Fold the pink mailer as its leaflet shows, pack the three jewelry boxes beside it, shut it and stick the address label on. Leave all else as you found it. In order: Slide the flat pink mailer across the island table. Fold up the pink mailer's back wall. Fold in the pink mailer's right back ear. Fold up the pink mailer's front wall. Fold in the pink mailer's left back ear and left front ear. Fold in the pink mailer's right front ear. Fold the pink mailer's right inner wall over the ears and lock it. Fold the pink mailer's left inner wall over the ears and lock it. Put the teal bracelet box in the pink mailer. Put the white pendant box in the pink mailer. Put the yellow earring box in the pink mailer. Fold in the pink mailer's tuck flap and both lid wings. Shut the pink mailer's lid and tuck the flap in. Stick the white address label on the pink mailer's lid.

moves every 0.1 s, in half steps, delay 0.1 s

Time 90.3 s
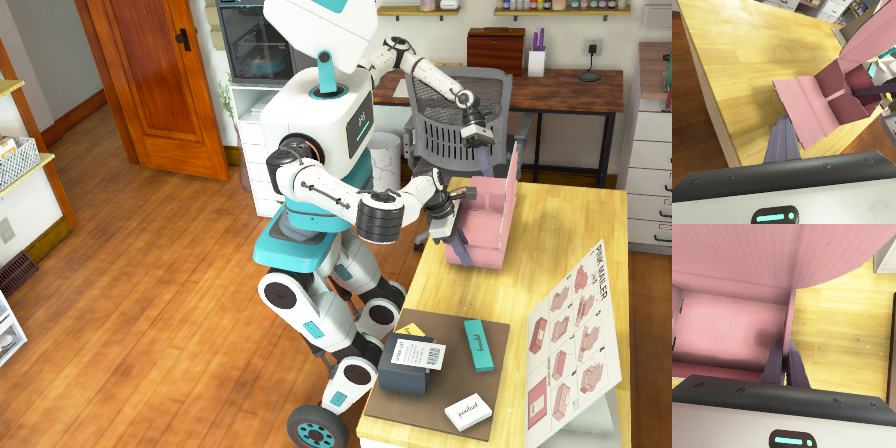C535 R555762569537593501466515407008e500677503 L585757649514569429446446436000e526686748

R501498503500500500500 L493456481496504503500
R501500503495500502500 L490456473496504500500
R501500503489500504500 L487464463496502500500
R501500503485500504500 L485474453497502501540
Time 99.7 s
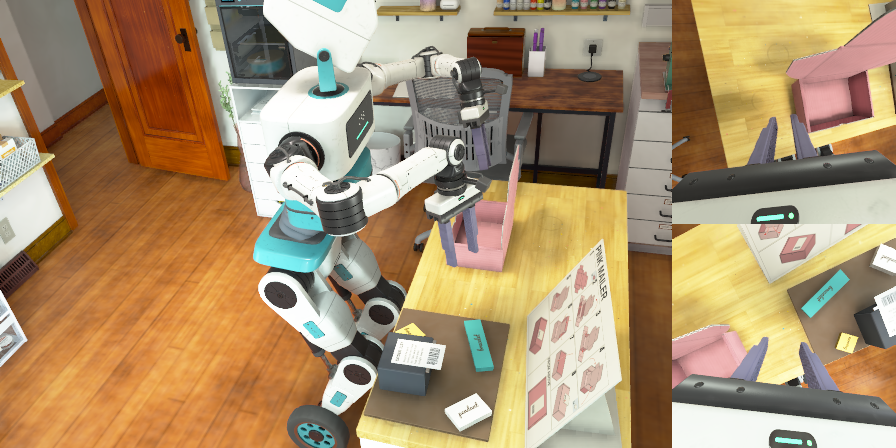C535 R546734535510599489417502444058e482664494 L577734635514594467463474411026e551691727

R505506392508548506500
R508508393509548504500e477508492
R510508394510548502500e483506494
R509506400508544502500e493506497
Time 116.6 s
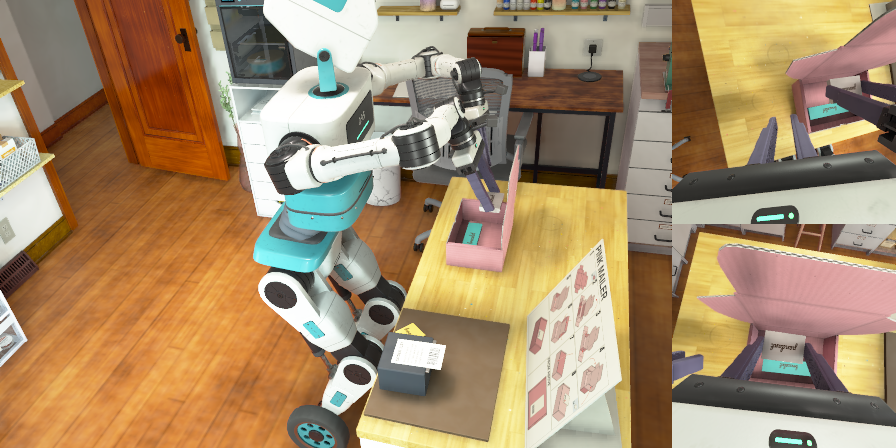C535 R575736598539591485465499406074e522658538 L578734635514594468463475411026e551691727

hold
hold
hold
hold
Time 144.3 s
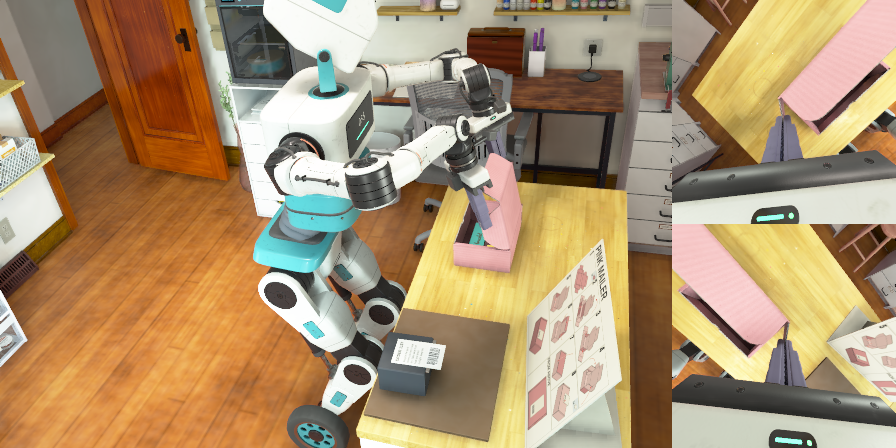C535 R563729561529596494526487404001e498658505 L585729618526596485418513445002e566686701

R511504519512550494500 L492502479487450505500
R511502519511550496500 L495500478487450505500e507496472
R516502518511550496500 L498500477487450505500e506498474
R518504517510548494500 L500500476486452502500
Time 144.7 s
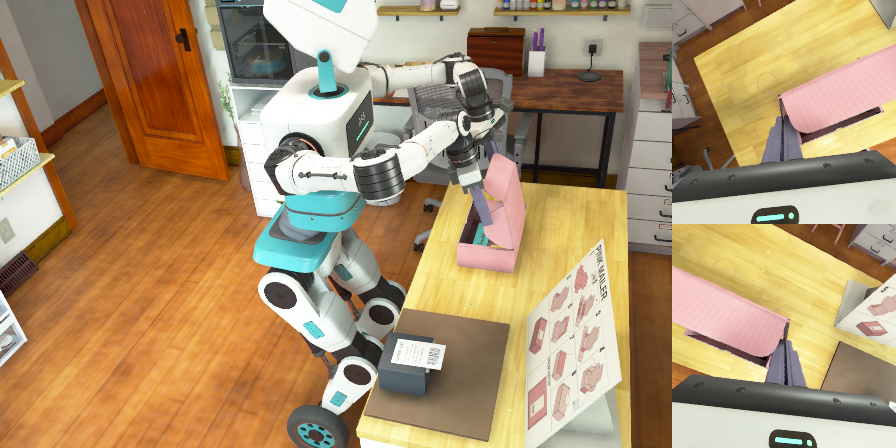C535 R565729565529595491487495401001e502656510 L584730614528595488445506417002e568686695

R520508514507542486500 L505506476484458492500
R520516509501534474500 L508514479482466483500
R519526502493516463500 L510524487481482469500
R518536495483502457500 L514532493483496457500
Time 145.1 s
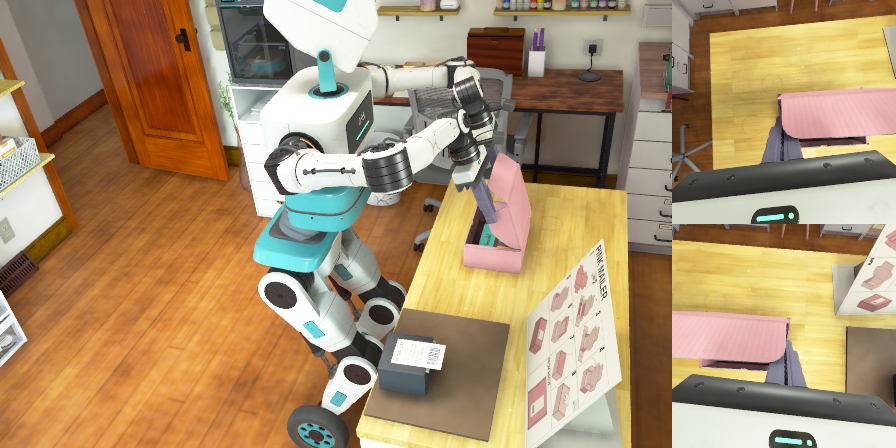C535 R569731567536592486456503410001e506656514 L585731610537592488475497403002e569688691

R518542491480494453500 L517538497485504451500
R517542492479492455500 L517538497487506452500
R514532493484494468500 L512528497490504464500
R512522497490498480500e521522517 L510518498493504477500
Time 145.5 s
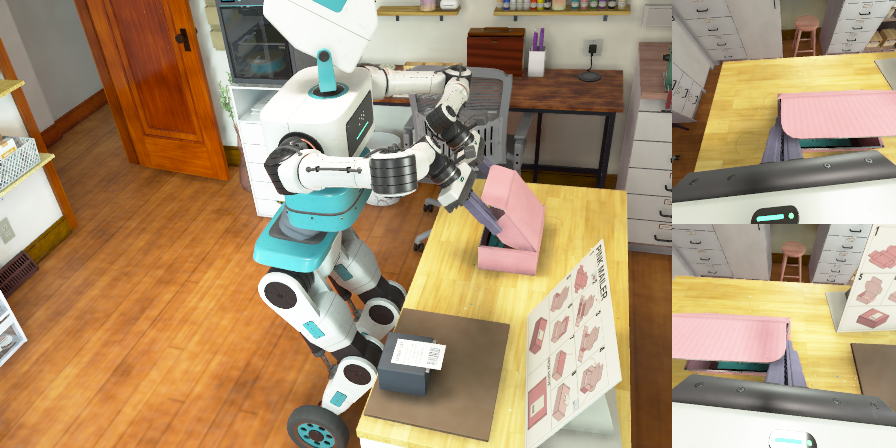C535 R572739566565572476460505409001e510661516 L588739609565572478473495404002e566696696

R511516496492498483500e516516517 L509514495495502482500
R509516495492498485500 L504514491495502482500e504496495
R509516495492498485500 L501514489495504482500e520436476
R508514497493498488500 L506510496498504486500e523404469
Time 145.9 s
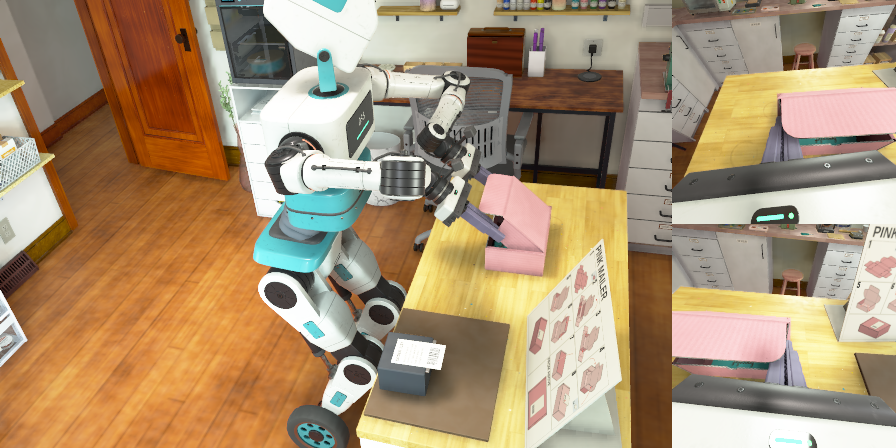C535 R575743565575560472462505408001e513665519 L590743608576560474471495404002e565699696

R506508501496498494500 L506504501e512436484
Le503478495
L500498500500500500500
hold
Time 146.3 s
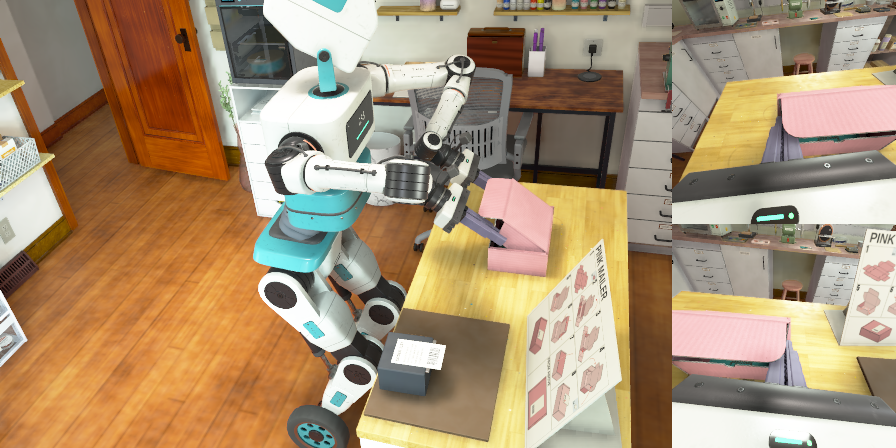C535 R575744565579555471463505407001e515668520 L591745608579554472469496405002e568687692

hold
R500500500500500500500
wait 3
R500500500500500500518
hold
hold
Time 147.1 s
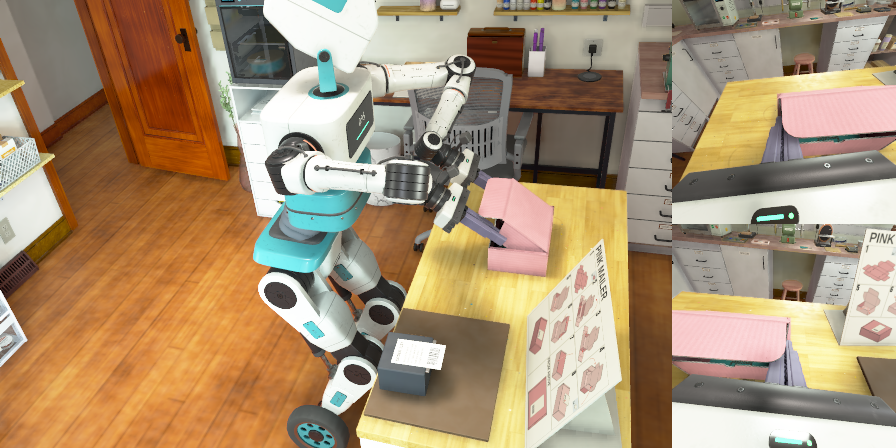C535 R575744565579555471463505407001e515668520 L591744608579554472470496405002e568686692

hold
hold
hold
R494494499497498501500
R467472500496496505500
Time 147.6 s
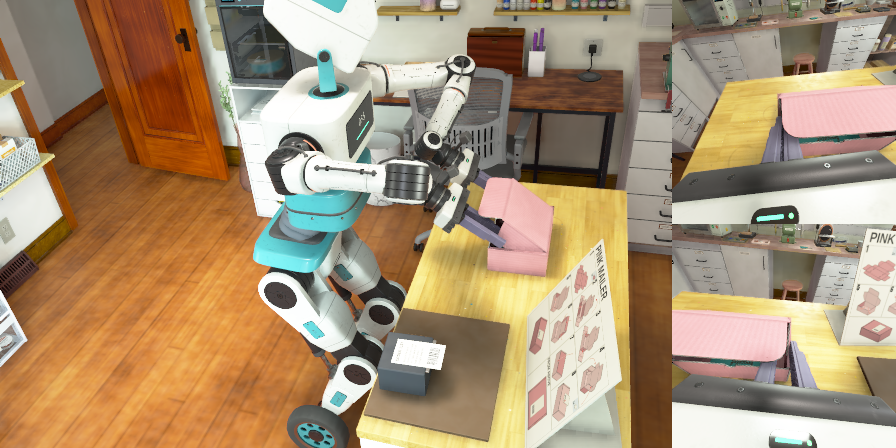C535 R575744565579555472463505407019e515668520 L591744608579555472469496405002e568686692

R444450491494492513500
R450444461490486526500e428422446
R466446440485478537540e397412432
R486450454483468541540e400422449
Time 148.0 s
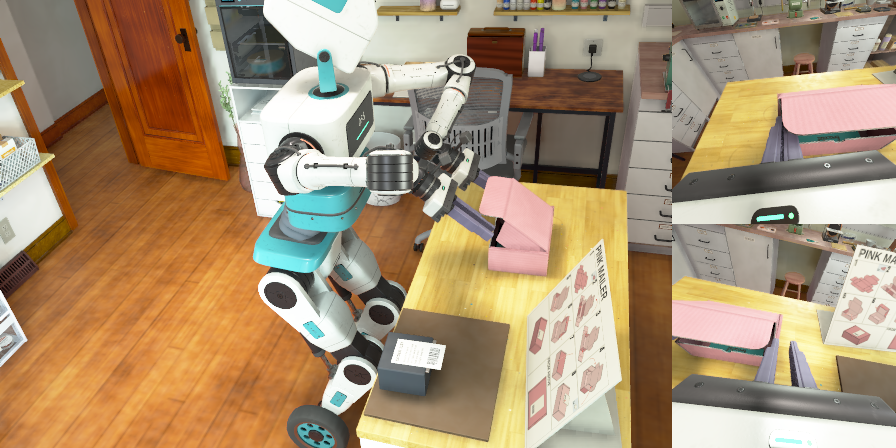C535 R566734559573564474471494404019e507658514 L591744608579555472469496405002e568686692

R504456482483460541540
R520460505481456540540
R526466519481456540540
R529470527482454538540
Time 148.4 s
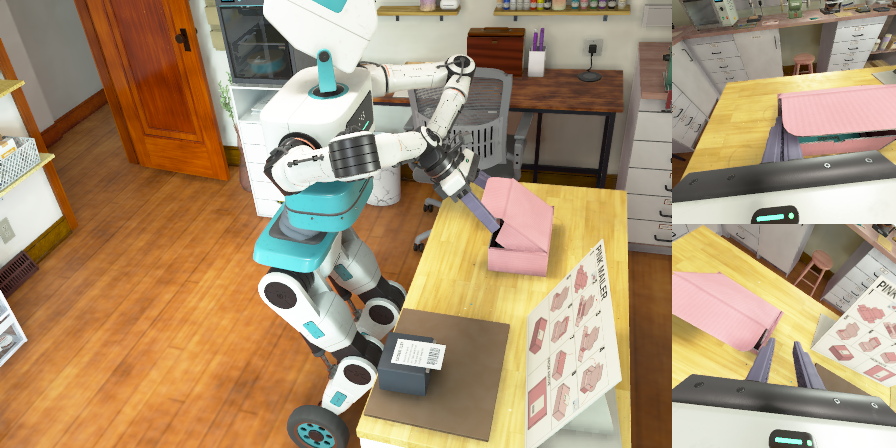C535 R567725556557580484505477403044e491644508 L591744608579554472469496405002e568686692

R531472532483452536540
R531478537485450537528
R530486543487450536500
R528494549491448533500
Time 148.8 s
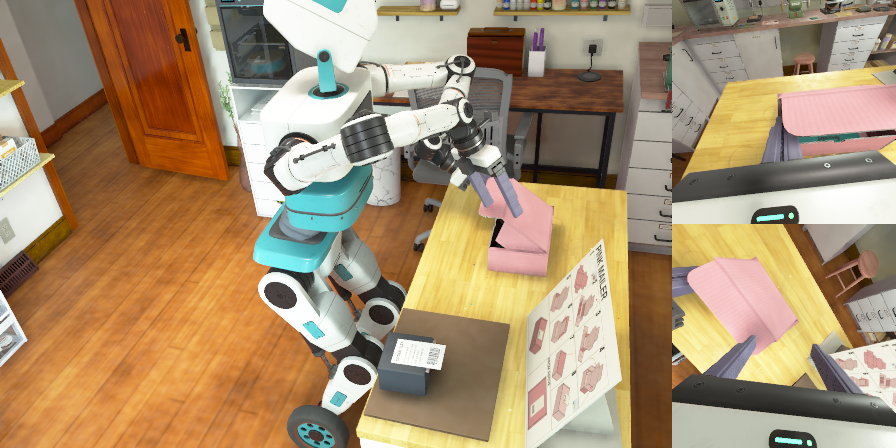C535 R574719564537592491546473415102e497640515 L591744608579554472469496405002e568686692

R528500553492448531500
R527506559496446531500
R527512566499446530500
R528514566500446529500
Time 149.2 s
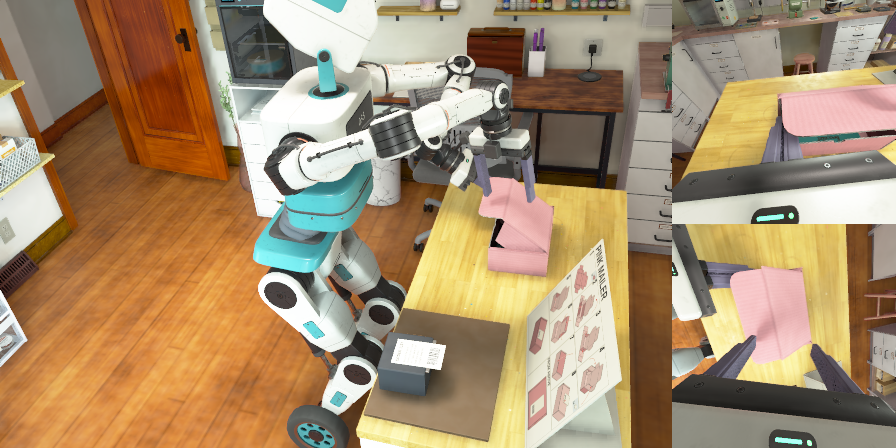C535 R580720576515599497580486442102e511646527 L591744608579555472469496405002e568686692

R526514561501452527500
R516508536501472516500
hold
hold
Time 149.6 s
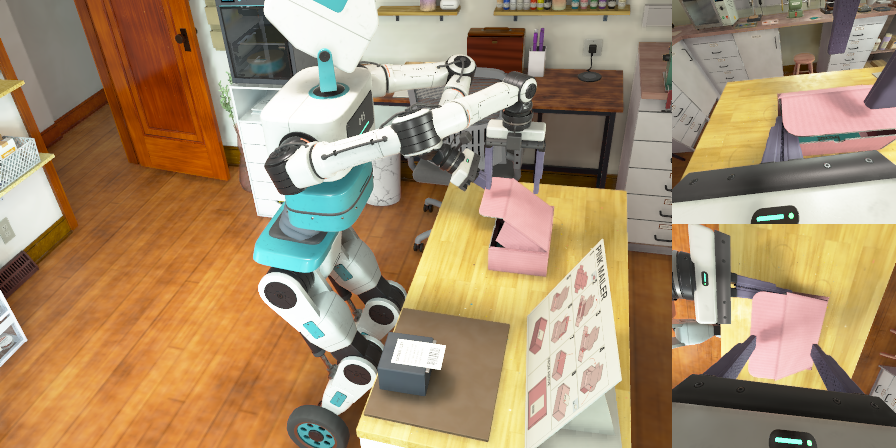C535 R584722587499600500594501467102e522654544 L591744608579555472469496405002e568686692

hold
hold
hold
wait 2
R501510498501500503500
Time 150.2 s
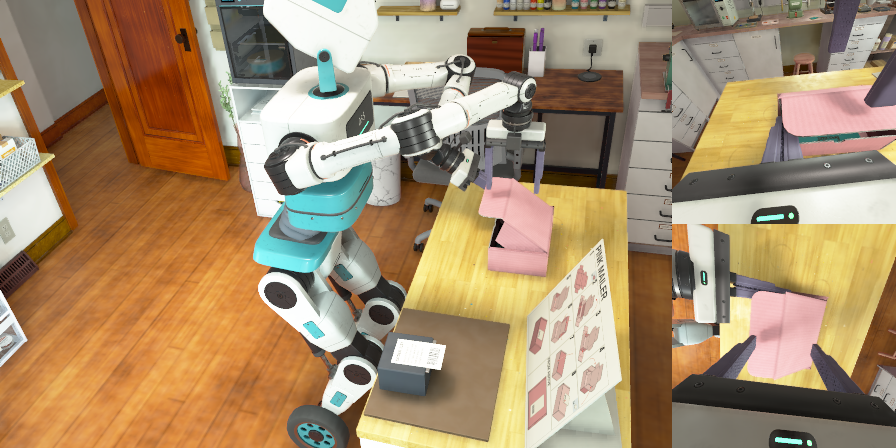C535 R584722586500600500594500466102e522654544 L591744608579555472469496405002e568686692

R501520498502498505500 L500500500498500499518
R500524500502498505500
R499524502502500505500 L498498504
R500522500502500505500 L482482516497506505500
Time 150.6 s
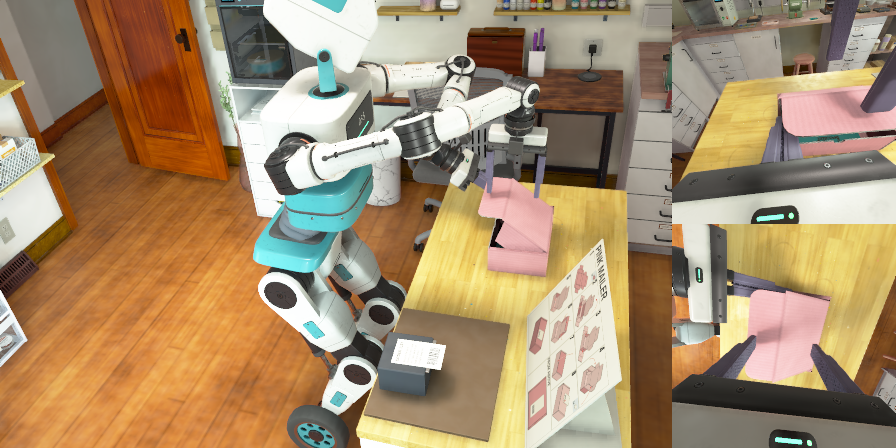C535 R584725586497600501594503467102e523656545 L591744608579554472469496405003e568686692

R500522500502500505500 L471470528495512511500
R500512500 L497478539492520521500
L530496543491528529500e433474656
R500502500 L546502537487532532500e422486642
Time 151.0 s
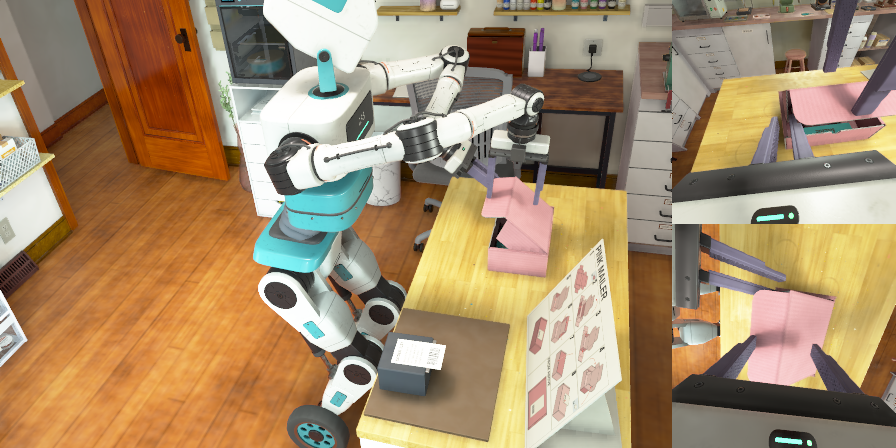C535 R584729586493600502594507467102e525660546 L588740614571560464462490408020e564682707

Re497500496 L549504528485528531500e435484595
L549504519485526531494
L548506505486522529500
L550506493485516526500
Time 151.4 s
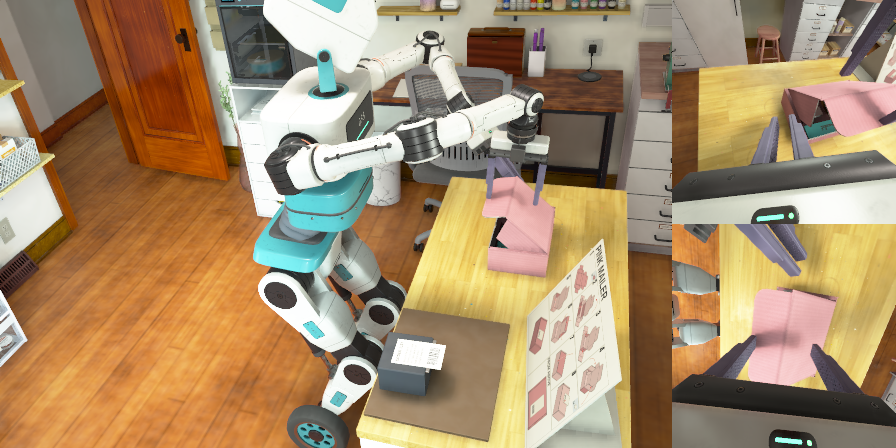C535 R584729586494600502594507467102e524660545 L597741620549569447449474418020e551678729

L547510485487514527500e519510478
L549512481489514528500e528532469
L553518472487514532500e538548447
L558518461486514535500e546550427
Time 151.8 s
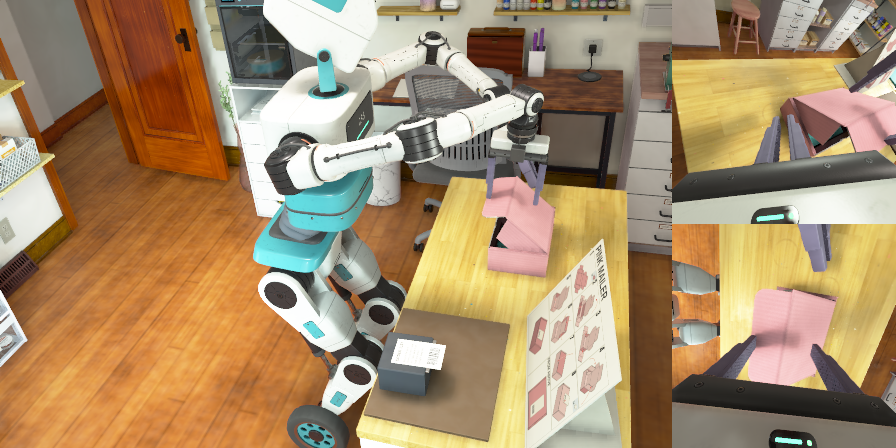C535 R584729586494600502594507467102e524659545 L608743619528571435447455428014e554680725

L552518451486514533500e547546409
L542518444486510529500e542542402
L534518438489508528500e533536392
L515516425492506523500e531526388
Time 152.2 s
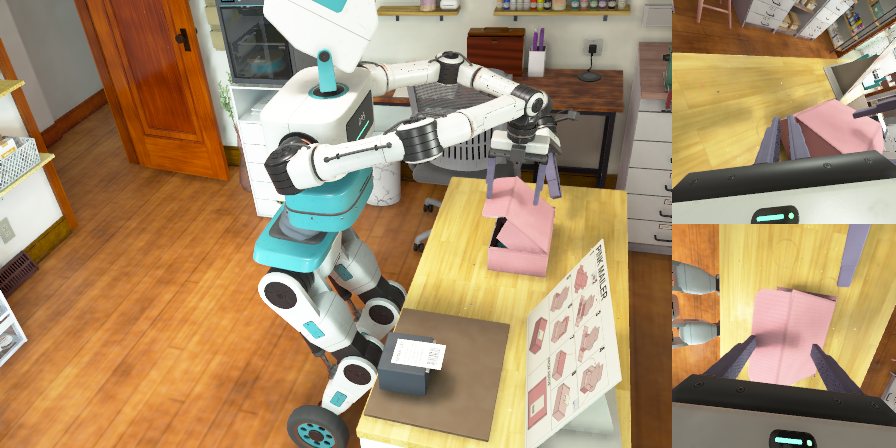C535 R584729586494600502594507467102e524659545 L620747608499567425455433440014e564690706

L495516412496504518500e517518399
L479514408499500511500
L470510409502498505500
L465510410503498504500
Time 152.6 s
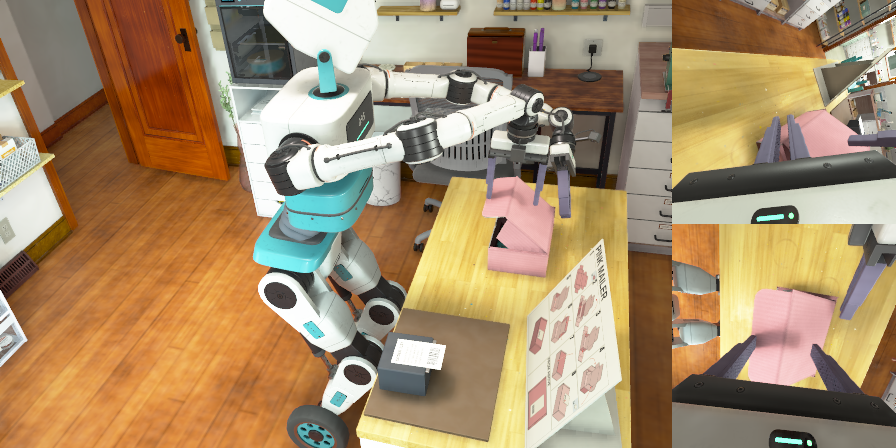C535 R584729586493600502594507467102e524660545 L620750589487562423464425445014e568695684

L466508418503498504500
L480504453
L495500487500500500500
hold
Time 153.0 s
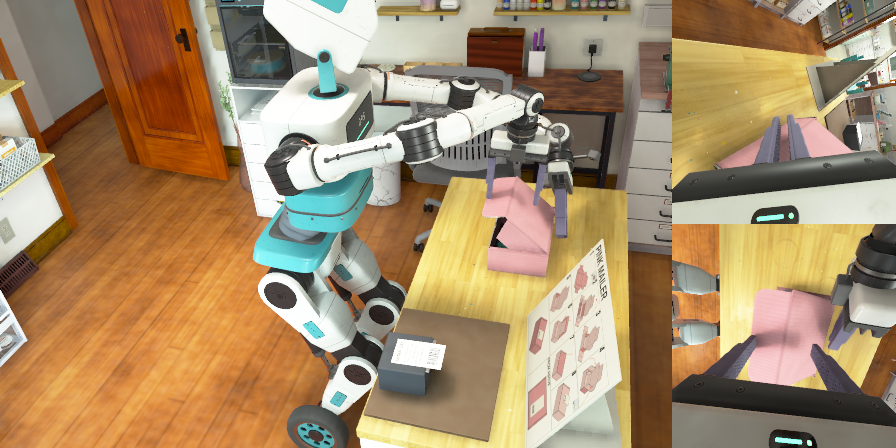C535 R584729586494600502594507467102e524660545 L613752573485563424466425444014e569695674

L500500500
R500504500500500500494 L498500499
R499514502 L489502495
R499526502500502500488 L481504493500502500500
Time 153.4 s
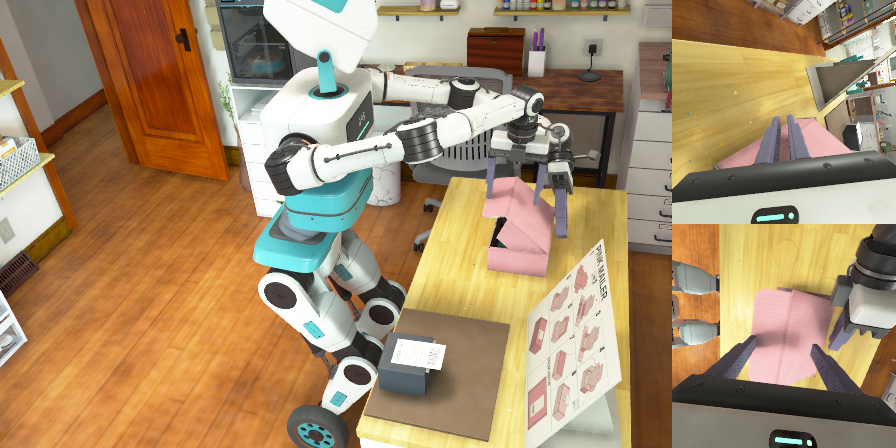C535 R584729586494600502594507467101e524660545 L613752573485563424466425444014e568695674

R499534502 L480504495
R503532499499502497479 L486504498
R505532498497502492500 L489504499
R509530495494500484488
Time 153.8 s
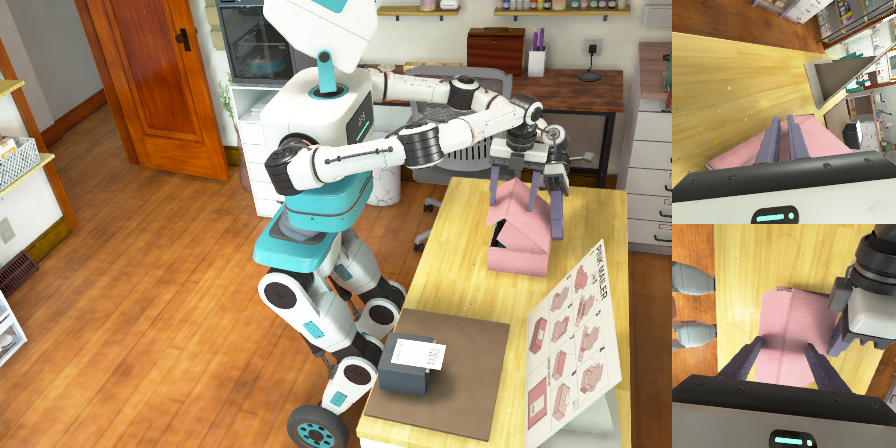C535 R584735586493600502594507466081e525662545 L610752572485563424465425444014e569695676

R515526492491500476500e490480480
R515520492489500473500
R512514494491500476500
R506512496494500484503
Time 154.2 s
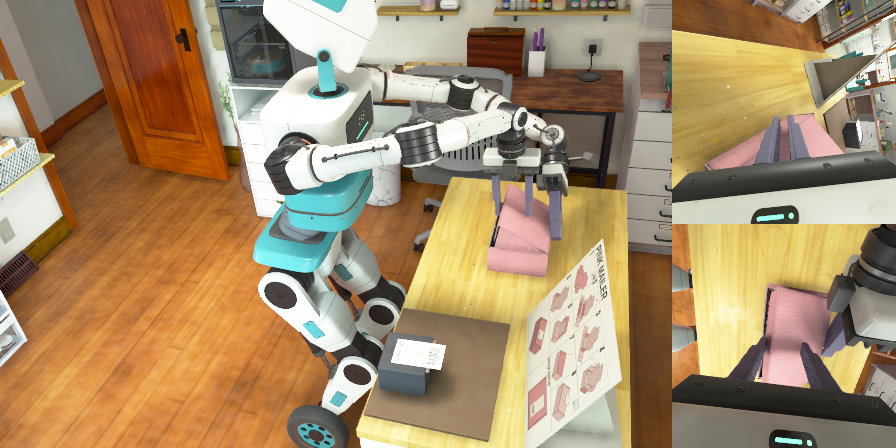C535 R586740586509600496593490466062e523659541 L609752572485563424465425444014e568695676

R504512497495500487500
R501514498494500484500
R498514499494500484500
R498514499493500486500
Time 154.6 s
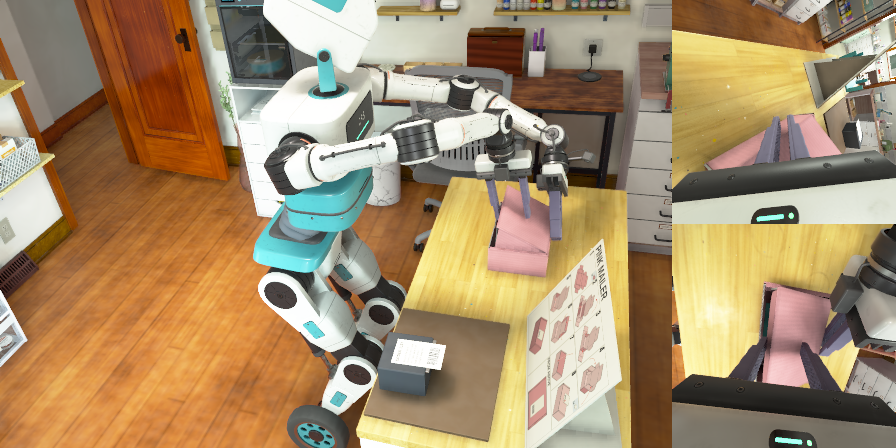C535 R585743586520598493592479466064e522657539 L609752572485563424465425444014e569695676

R498510499495500491500
hold
R501502498
hold
